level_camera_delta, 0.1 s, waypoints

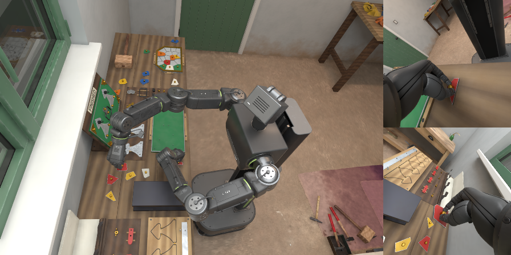R -184 986 478, 0 100 0, -19 0 -98, 0, tips 14 31 105, 14 50 106, 5 37 55, -9 35 48, -18 35 44. L 71 1232 634, 0 100 1, -66 1 -75, 2, tips 13 -28 104, 13 -48 105, 5 -37 62, -8 -34 55, -18 -33 50. Base. Camera 1251, 9 81 57, 99 -11 0

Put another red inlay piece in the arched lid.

R500499500500500500501t501509497i501492497m500500500r500500500l500500500 L500494500500500500498t501495498i501506498m501500497r500500498l501500498 B500501500
